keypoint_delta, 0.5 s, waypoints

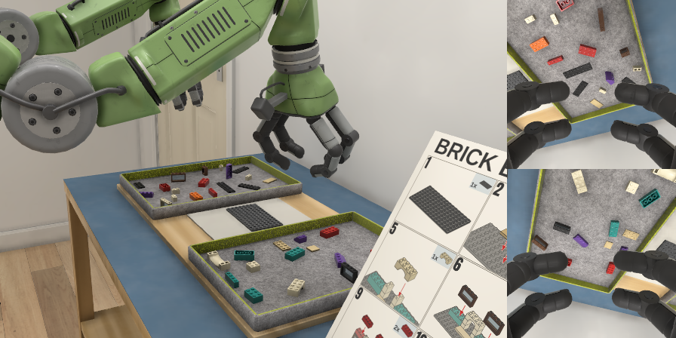R 79 238 751, 15 97 19, -78 0 62, 35, tips 18 -26 131, 18 25 130, -18 25 130, -18 -25 130. L -127 239 1162, 25 97 0, -3 0 100, 35, tips 18 25 131, 18 -25 131, -18 -25 131, -18 25 130. Base. Camera 425, 0 31 95, 100 -1 0

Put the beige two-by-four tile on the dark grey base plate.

R500573500496499503503499497i500500500m500500500r500500500 L499573499501500497501500506t500500500i500500500m500500500r500500500 B500500500
